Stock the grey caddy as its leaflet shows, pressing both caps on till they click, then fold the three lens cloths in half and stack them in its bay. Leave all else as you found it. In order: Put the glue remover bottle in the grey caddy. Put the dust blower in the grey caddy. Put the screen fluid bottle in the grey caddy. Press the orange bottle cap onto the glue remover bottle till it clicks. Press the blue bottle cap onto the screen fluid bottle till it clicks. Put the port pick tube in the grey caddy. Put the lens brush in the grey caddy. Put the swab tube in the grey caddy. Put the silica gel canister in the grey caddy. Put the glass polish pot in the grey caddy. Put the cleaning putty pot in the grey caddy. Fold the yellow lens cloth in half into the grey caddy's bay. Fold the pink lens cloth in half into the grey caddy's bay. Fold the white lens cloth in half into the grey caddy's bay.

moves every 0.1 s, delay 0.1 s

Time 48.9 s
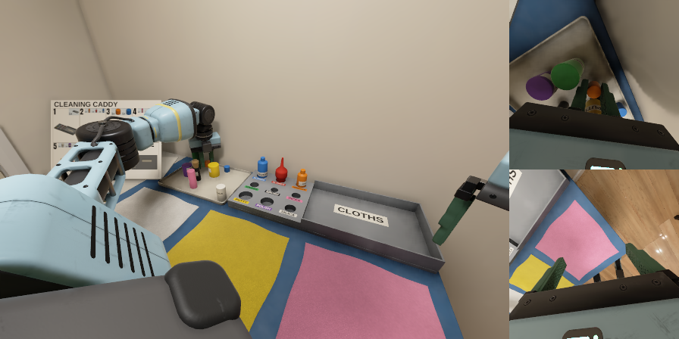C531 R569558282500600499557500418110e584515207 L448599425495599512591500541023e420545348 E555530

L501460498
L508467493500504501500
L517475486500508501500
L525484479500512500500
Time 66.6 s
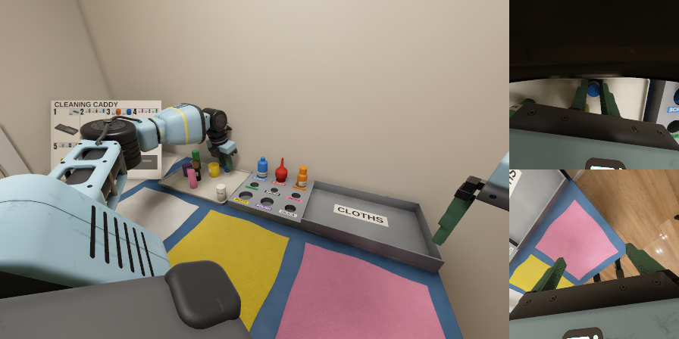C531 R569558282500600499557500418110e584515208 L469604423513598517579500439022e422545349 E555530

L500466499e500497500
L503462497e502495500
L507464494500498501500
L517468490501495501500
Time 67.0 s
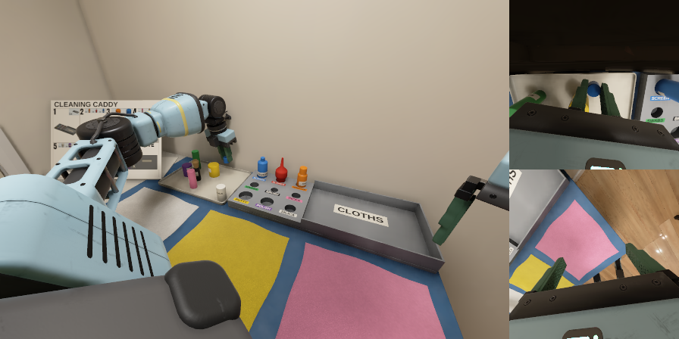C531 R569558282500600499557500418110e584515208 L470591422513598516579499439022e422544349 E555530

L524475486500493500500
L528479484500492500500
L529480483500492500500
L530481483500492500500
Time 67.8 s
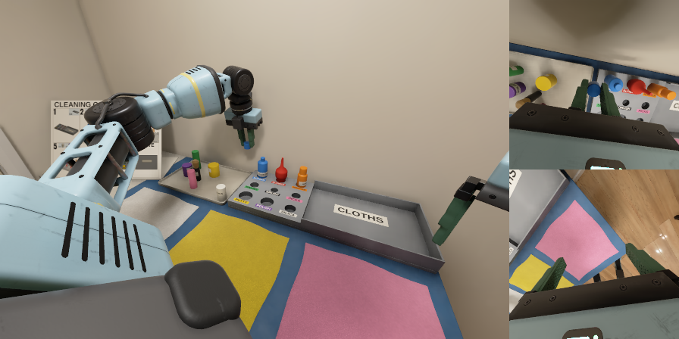C531 R569558282500600499557499418110e584515207 L493572410510598520590500456022e431534350 E555530

L527510489
L516512494
L505512498
L499507500
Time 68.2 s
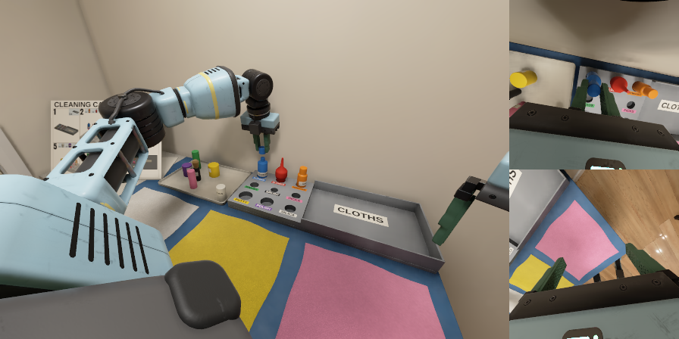C531 R569558282500600499557500418110e584515207 L504575405510598520590500457022e437533351 E555530

L499503500500499500500
hold
hold
hold
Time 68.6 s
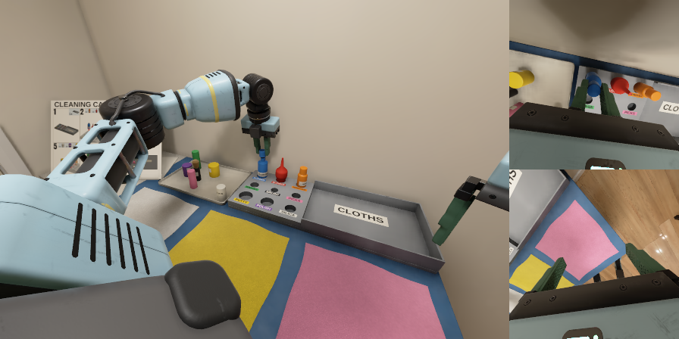C531 R569558282500600499557500418110e584515207 L504577405510598520590500457022e436533351 E555530

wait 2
L501501500
L502502500
L502503500
L501503500
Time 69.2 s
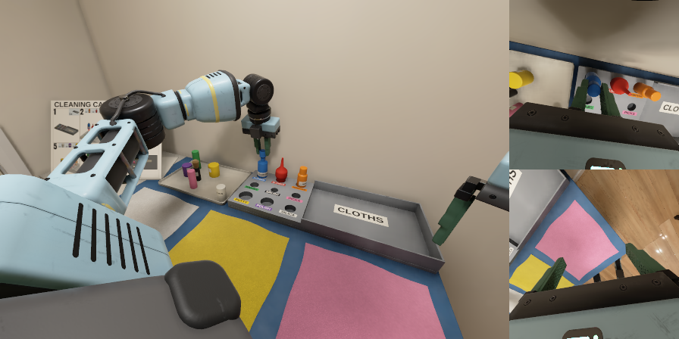C531 R569558282500600499557500418110e584515207 L505578405510598520590500457022e437533351 E555530

L500502500
L500502500
L500502500
L500502500
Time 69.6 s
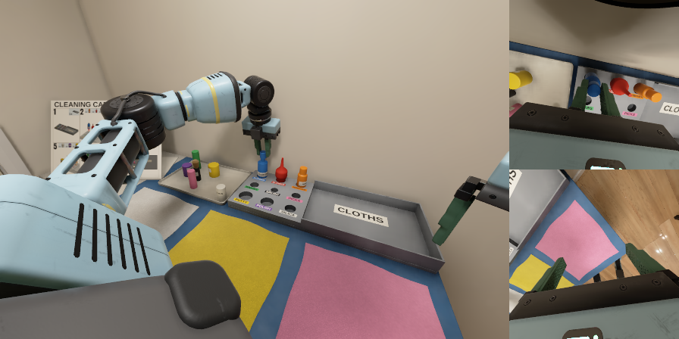C531 R569558282500600499557500418110e584515207 L505579405510598520590500457022e437534351 E555530

L500503500
L500504500
L500505500
L500506500
L500501501
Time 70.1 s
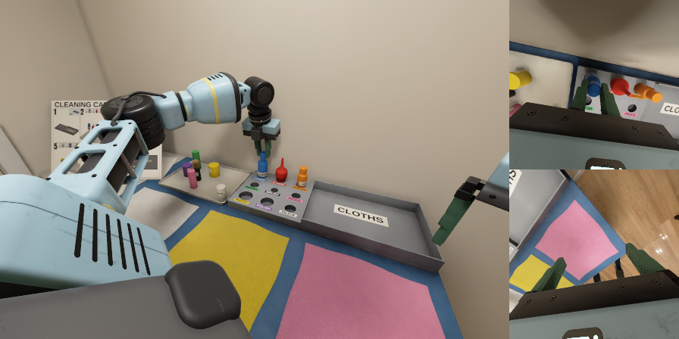C531 R569558282500600499557500418110e584515208 L505579405510597520590500457022e437534351 E555530

L500500500
hold
hold
hold
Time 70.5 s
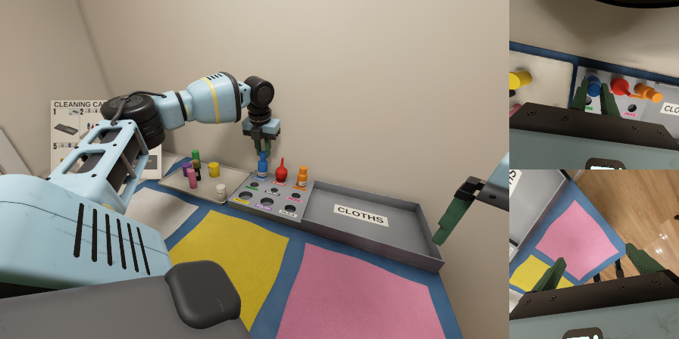C531 R569558282500600499557500418110e584515207 L505579404510598520590500457022e437534351 E555530

hold
hold
L500500501
L499500501
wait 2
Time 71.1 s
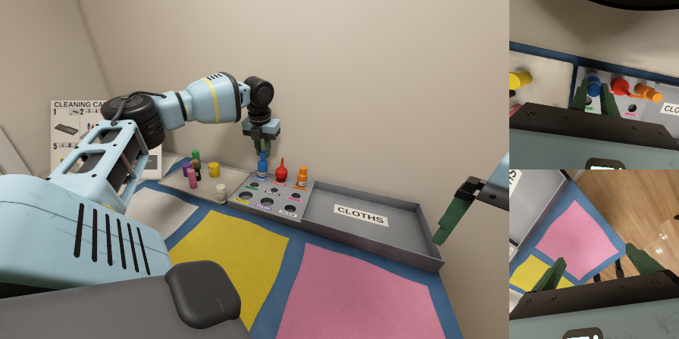C531 R569558282500600499557500418110e584515207 L505579405510598520590500457022e437534351 E555530

L500501500
hold
L500502500
L500502500
L500503500
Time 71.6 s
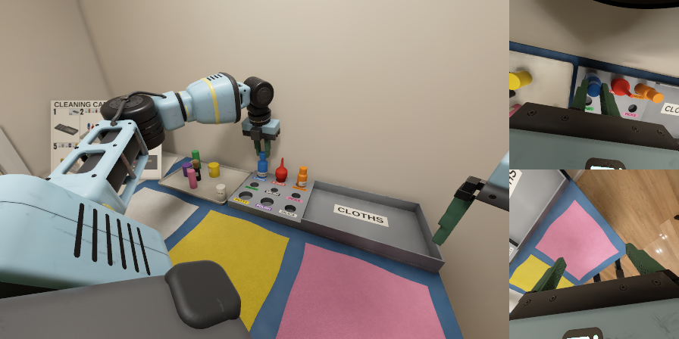C531 R569558282500600499557500418110e584515207 L505579405510598520590500457022e436534351 E555530

L500503500
L500503500
L500503500
hold
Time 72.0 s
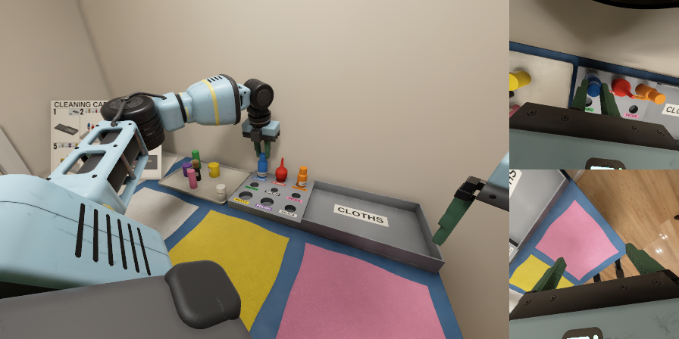C531 R569558282500600499557500418110e584515207 L505581405510598520590500457022e436534351 E555530

L500502500
L500502500
L500502500
L500502500
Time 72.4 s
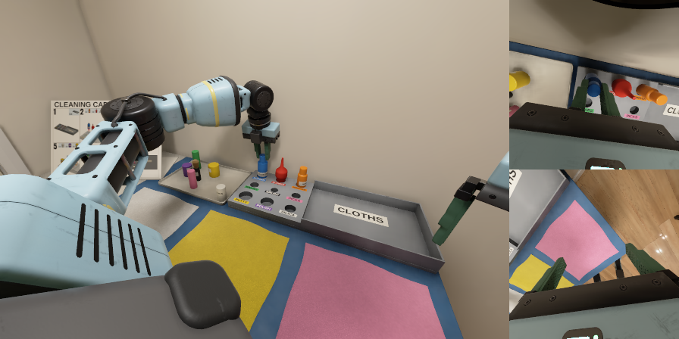C531 R569558282500600499557500418110e584515207 L505582405510598520590500457022e436535351 E555530

L500503500
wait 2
L500504500
L500507500
L500510500
L500512501
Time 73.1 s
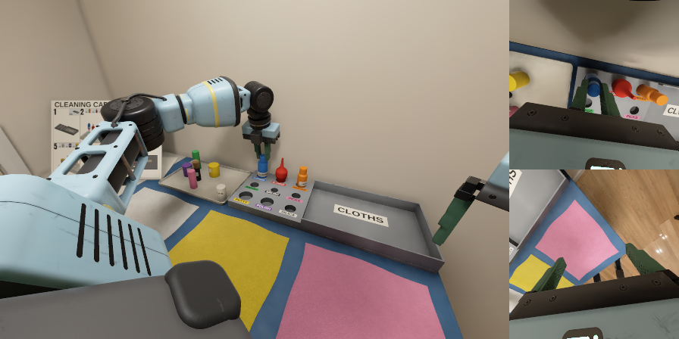C531 R569558282500600499557500418110e584515208 L505582405510597521590500457022e436535351 E555530

L500514501
L499515501
L500515501
L500515501498500501500
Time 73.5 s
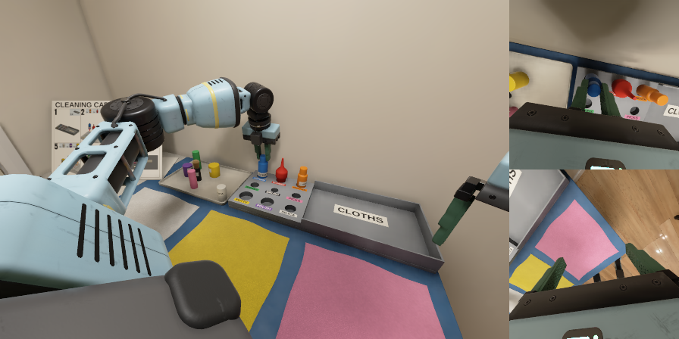C531 R569558282500600499557500418110e584515208 L505582405510597521590500457022e436535351 E555530

L500516501
hold
L499516501
hold
L500516501
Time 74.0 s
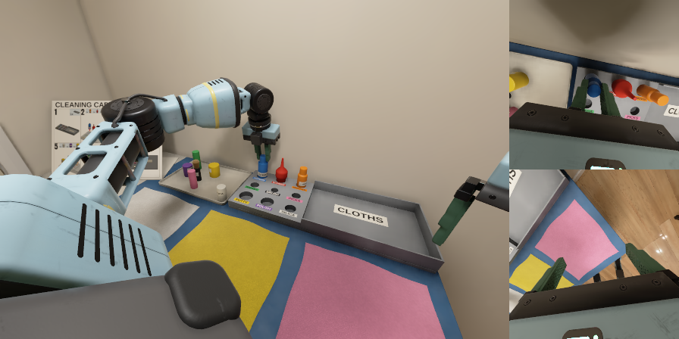C531 R569558282500600499557500418110e584515208 L505583405510597521590500457023e436535352 E555530

L500516501
hold
L500516500
hold
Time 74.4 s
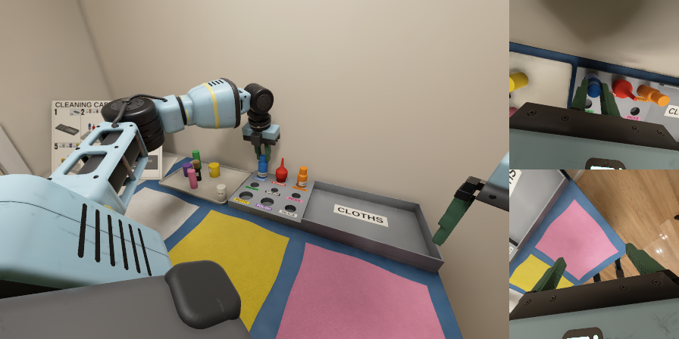C531 R569558282500600499557500418110e584515208 L505583405510597521590500457022e436535352 E555530

L499516501
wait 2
L500513501
L500510501
L500507501
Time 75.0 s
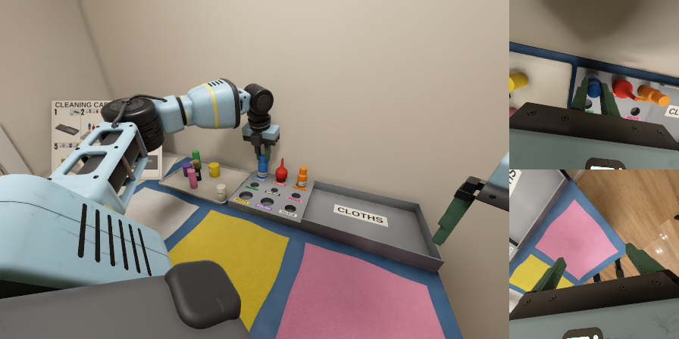C531 R569558282500600499557500418110e584515208 L505583405510597521590500457022e436535352 E555530

L500504500
L500501500
L500499500
L500498500
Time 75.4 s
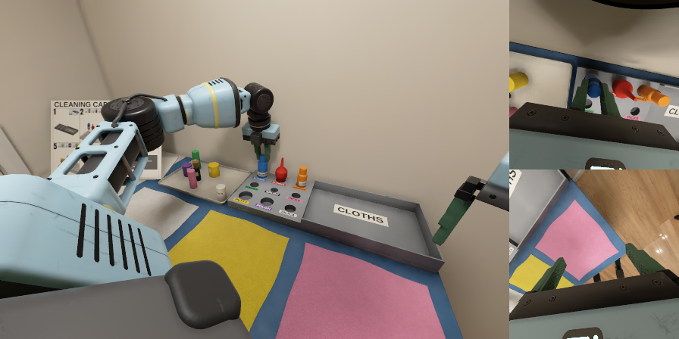C531 R569558282500600499557500418110e584515207 L505583405510597520590500457022e436535351 E555530

L500496500
hold
L500498500
hold
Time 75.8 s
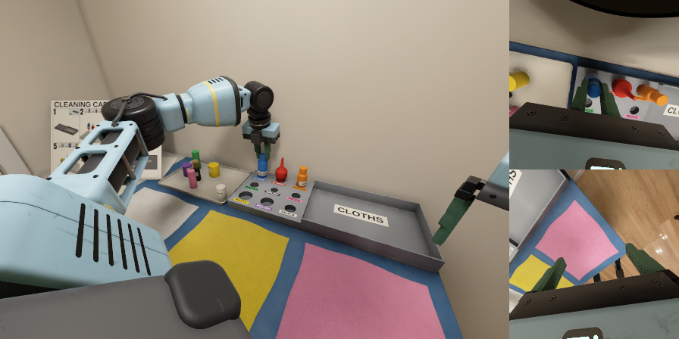C531 R569558282500600499557500418110e584515207 L505582405510598519590500457022e436534351 E555530

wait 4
L500501500
L500503500
L500504500
hold
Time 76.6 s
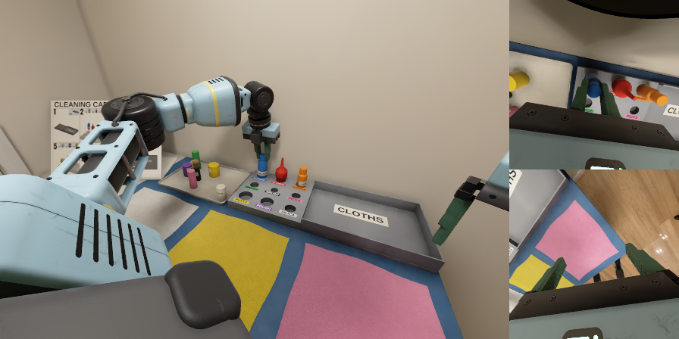C531 R569558282500600499557500418110e584515207 L505582405510598519590500457022e436534351 E555530

L500501500
L500501500
hold
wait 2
L500501500500500500520
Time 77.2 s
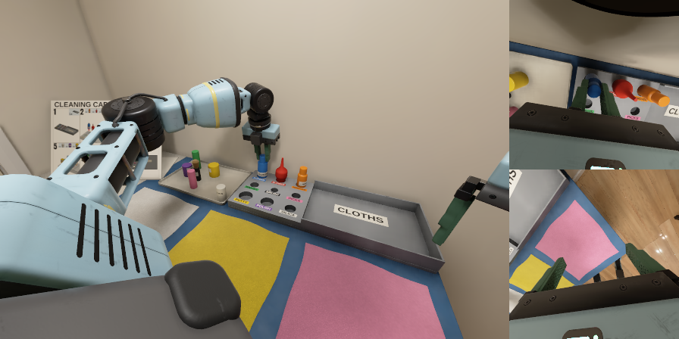C531 R569558282500600499557500418110e584515207 L505583405510598520590500457022e436535351 E555530

hold
hold
hold
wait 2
L500493500
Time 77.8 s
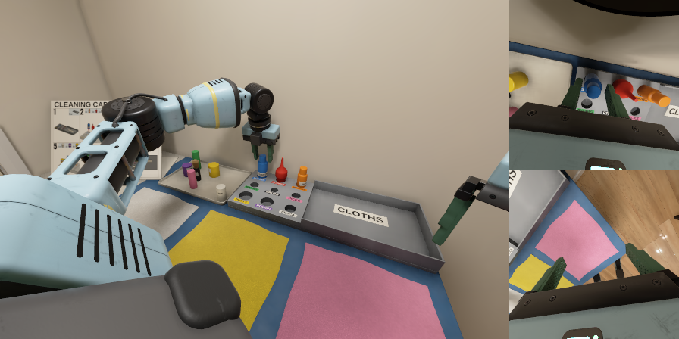C531 R569558282500600499557500418110e584515207 L505583405510598520590500457042e436535351 E555530

L498486500
L491480499
L482479497
L471486496
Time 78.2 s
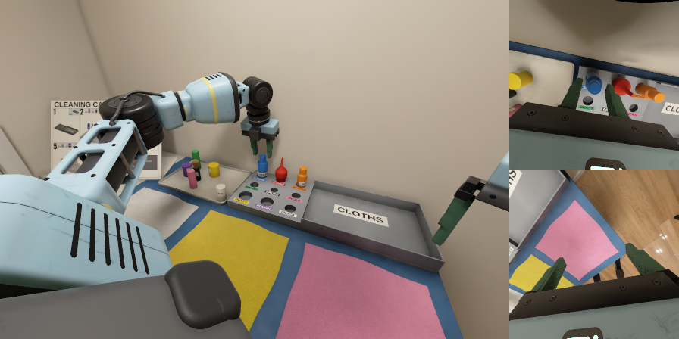C531 R569558282500600499557500418110e584515207 L503578405510598520590500457042e435533350 E555530

L463496495
L460501494
L460500494
L460500494
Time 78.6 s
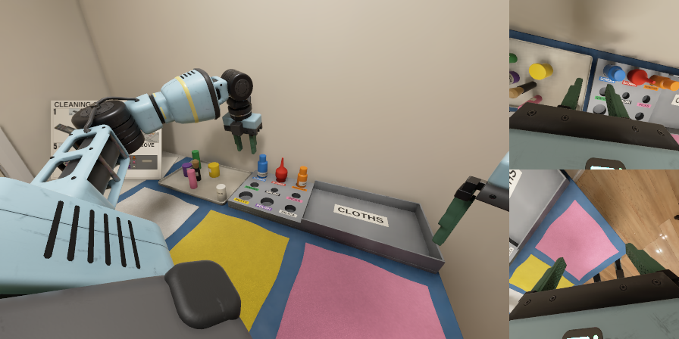C531 R569558282500600499557500418110e584515207 L489575402510598520590499457042e422538348 E555530

L460500494
L459500494
L460500494
L460500494500500501500
